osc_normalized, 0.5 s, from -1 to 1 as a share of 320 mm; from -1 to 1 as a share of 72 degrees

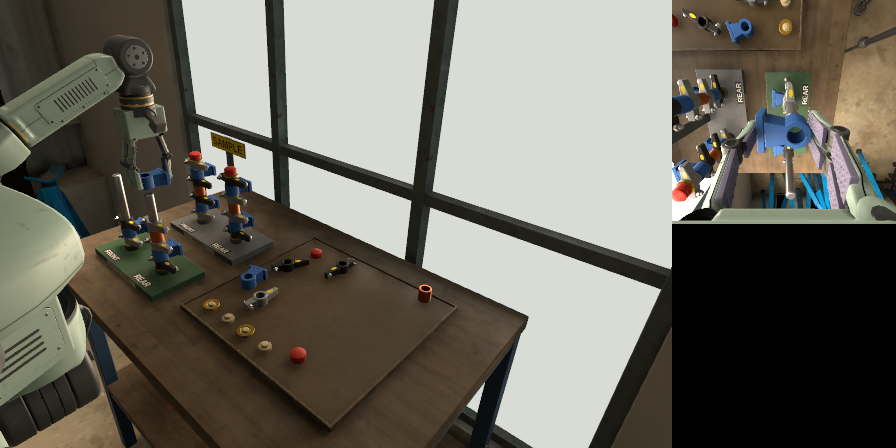R 672 208 1084, 0 0 -100, -94 35 0, 61. Base. Camera 0 -486 1443, 82 32 -47, 37 -93 2

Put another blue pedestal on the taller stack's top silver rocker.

[-0.001, -0.005, -0.055, 0.000, 0.000, 0.000, 0.15, 0.000, 0.000, 0.000]
